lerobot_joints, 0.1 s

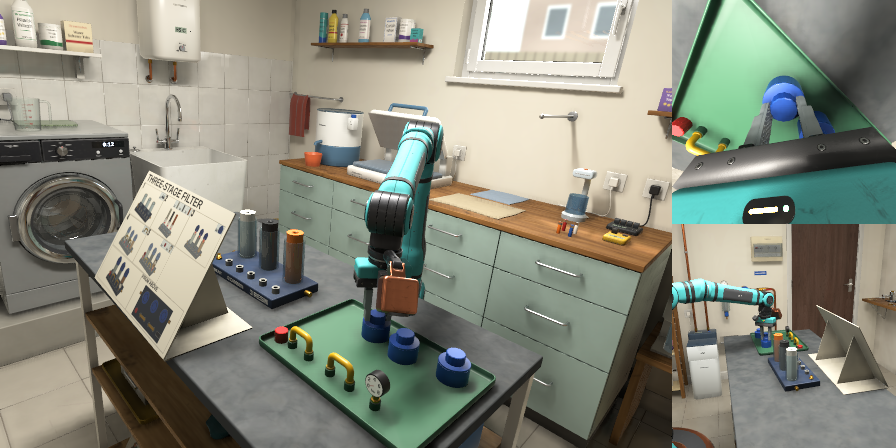R joints -67 7 96 0 77 -24, 317 615 916, 0 0 -100, -100 -2 0, 34. Base. Camera 528 1410 1378, -13 -94 -31, -99 11 7
{"j1.pos": -67.3, "j2.pos": 7.2, "j3.pos": 96.1, "j4.pos": 0.0, "j5.pos": 76.6, "j6.pos": -23.7, "grip.pos": 31, "forward.pos": 0.0, "left.pos": 0.0, "turn_left.pos": 0.0}

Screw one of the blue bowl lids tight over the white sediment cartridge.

{"j1.pos": -67.2, "j2.pos": 7.0, "j3.pos": 94.9, "j4.pos": 0.1, "j5.pos": 78.0, "j6.pos": -24.3, "grip.pos": 22, "forward.pos": -0.1, "left.pos": 0.2, "turn_left.pos": 0.0}
